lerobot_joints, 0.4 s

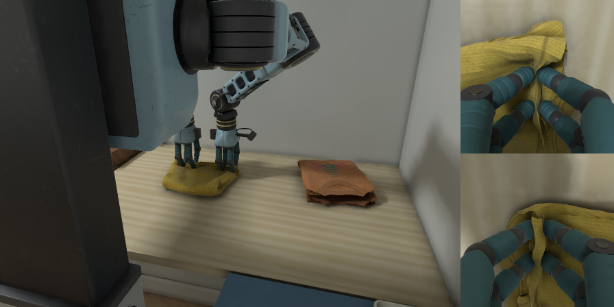R joints 87 14 -124 74 -87 54 63, 512 -77 25, 7 0 -100, -100 2 -7, 2, tips 19 -7 132, 19 12 133, -19 10 133, -19 -10 133. L joints 86 11 -124 71 -86 54 61, 514 60 24, 7 0 -100, 100 -2 7, 1, tips 18 8 133, 19 -9 133, -19 -9 133, -19 9 133. Torso joints 757. Base. Camera -415 -365 465, 89 27 -38, 28 -96 -2
{"right_j1.pos": 87.0, "right_j2.pos": 13.8, "right_j3.pos": -124.3, "right_j4.pos": 74.2, "right_j5.pos": -87.0, "right_j6.pos": 53.7, "right_j7.pos": 62.6, "right_grip.pos": 2, "right_thumb_x.pos": 18.7, "right_thumb_y.pos": -6.7, "right_thumb_z.pos": 132.4, "right_index_x.pos": 18.6, "right_index_y.pos": 11.8, "right_index_z.pos": 132.8, "right_middle_x.pos": -18.6, "right_middle_y.pos": 10.1, "right_middle_z.pos": 132.6, "right_ring_x.pos": -18.6, "right_ring_y.pos": -9.5, "right_ring_z.pos": 132.9, "left_j1.pos": 86.3, "left_j2.pos": 10.7, "left_j3.pos": -124.1, "left_j4.pos": 71.5, "left_j5.pos": -86.1, "left_j6.pos": 53.9, "left_j7.pos": 61.0, "left_grip.pos": 1, "left_thumb_x.pos": 18.4, "left_thumb_y.pos": 7.5, "left_thumb_z.pos": 132.6, "left_index_x.pos": 18.6, "left_index_y.pos": -9.3, "left_index_z.pos": 132.9, "left_middle_x.pos": -18.6, "left_middle_y.pos": -9.2, "left_middle_z.pos": 133.4, "left_ring_x.pos": -18.6, "left_ring_y.pos": 8.7, "left_ring_z.pos": 133.3, "t1.pos": 756.5, "forward.pos": 0.0, "left.pos": 0.0, "turn_left.pos": 0.0}

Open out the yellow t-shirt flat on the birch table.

{"right_j1.pos": 86.6, "right_j2.pos": 13.5, "right_j3.pos": -124.2, "right_j4.pos": 73.3, "right_j5.pos": -86.9, "right_j6.pos": 53.7, "right_j7.pos": 62.1, "right_grip.pos": 0, "right_thumb_x.pos": 18.7, "right_thumb_y.pos": 25.8, "right_thumb_z.pos": 109.3, "right_index_x.pos": 18.6, "right_index_y.pos": -34.7, "right_index_z.pos": 94.9, "right_middle_x.pos": -18.6, "right_middle_y.pos": -35.4, "right_middle_z.pos": 94.9, "right_ring_x.pos": -18.6, "right_ring_y.pos": 35.7, "right_ring_z.pos": 94.3, "left_j1.pos": 86.1, "left_j2.pos": 10.5, "left_j3.pos": -124.0, "left_j4.pos": 70.6, "left_j5.pos": -85.8, "left_j6.pos": 54.0, "left_j7.pos": 60.4, "left_grip.pos": 0, "left_thumb_x.pos": 18.4, "left_thumb_y.pos": -26.2, "left_thumb_z.pos": 109.0, "left_index_x.pos": 18.6, "left_index_y.pos": 36.7, "left_index_z.pos": 93.7, "left_middle_x.pos": -18.6, "left_middle_y.pos": 37.7, "left_middle_z.pos": 93.2, "left_ring_x.pos": -18.6, "left_ring_y.pos": -37.9, "left_ring_z.pos": 93.2, "t1.pos": 756.3, "forward.pos": -0.1, "left.pos": 0.1, "turn_left.pos": 0.0}
